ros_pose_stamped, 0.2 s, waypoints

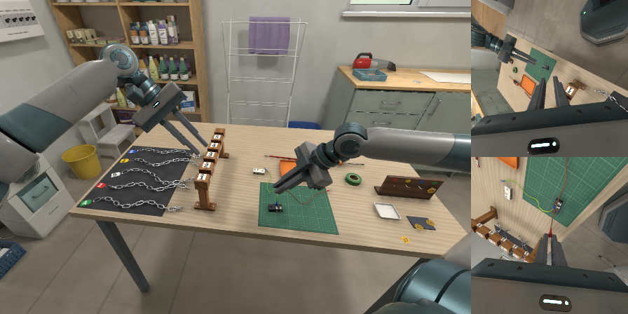R 495 -391 146, 42 38 -82, -90 31 -32, 9. L 601 -180 310, -31 -52 -80, -4 84 -53, 20. Camera 132 -44 634, 71 -37 -60, -47 -88 0
right_pose: {position: {x: 0.4953, y: -0.3910, z: 0.1458}, orientation: {x: -0.589, y: 0.752, z: 0.021, w: 0.296}}
right_gripper: {position: 0.0090}
left_pose: {position: {x: 0.6014, y: -0.1797, z: 0.3099}, orientation: {x: -0.025, y: -0.948, z: 0.277, w: 0.154}}
left_gripper: {position: 0.0197}

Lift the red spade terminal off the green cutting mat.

right_pose: {position: {x: 0.4979, y: -0.3707, z: 0.1715}, orientation: {x: -0.636, y: 0.656, z: 0.028, w: 0.407}}
right_gripper: {position: 0.0003}
left_pose: {position: {x: 0.5905, y: -0.1955, z: 0.3105}, orientation: {x: -0.025, y: -0.941, z: 0.295, w: 0.163}}
